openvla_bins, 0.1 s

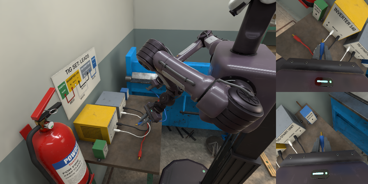R 90 -26 1115, -55 46 70, 69 -22 69, 13. L 22 178 825, -64 67 38, -41 -71 57, 13. Base. Camera 756, -1 -82 -57

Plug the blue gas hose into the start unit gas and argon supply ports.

124 123 127 127 116 122 0 127 113 142 132 137 134 1 128 128 128
